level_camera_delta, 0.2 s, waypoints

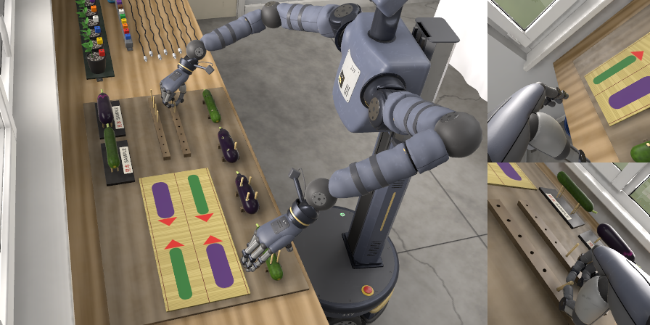R -180 1235 1575, -5 99 -11, -74 -11 -67, 0, tips 17 35 106, 19 54 108, 7 43 70, -10 41 62, -21 40 57. L 126 1070 806, 0 100 0, 94 0 34, 96, tips 15 12 123, 21 -106 124, 4 -106 125, -13 -107 122, -28 -104 102. Base. Camera 2042, 4 69 72, 100 -6 0

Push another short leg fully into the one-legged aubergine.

R525459481501488501500t500501499i500499499m500500500r500500500l500499501 L500500500 B500500500
